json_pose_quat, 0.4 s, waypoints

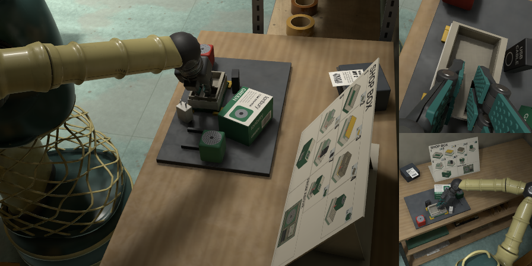R 670 -203 79, 10 50 -86, 98 -17 2, 15. Camera 814 -1222 928, -12 70 -71, 99 7 -10
{"arm": {"position": [0.670, -0.203, 0.079], "rotation": [0.163, -0.737, -0.622, -0.207], "gripper": 0.015}}

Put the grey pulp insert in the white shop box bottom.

{"arm": {"position": [0.670, -0.204, 0.064], "rotation": [0.164, -0.739, -0.622, -0.200], "gripper": 0.009}}
